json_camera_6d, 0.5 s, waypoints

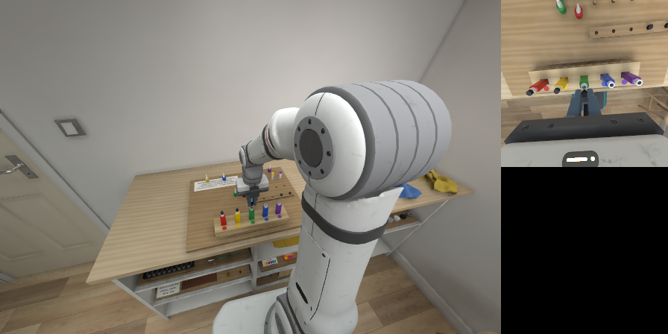R 6 139 658, 0 78 62, 97 -14 18, 10. Base. Camera 679, 0 -79 -62
{"arm": {"position": [0.006, 0.139, 0.658], "rotation": [-0.233, -0.605, 0.762, 0.972, -0.145, 0.182], "gripper": 0.010}, "base": [0.000, 0.000, 0.000]}

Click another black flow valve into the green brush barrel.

{"arm": {"position": [0.005, 0.153, 0.669], "rotation": [-0.233, -0.605, 0.762, 0.973, -0.145, 0.182], "gripper": 0.000}, "base": [0.000, 0.000, 0.000]}
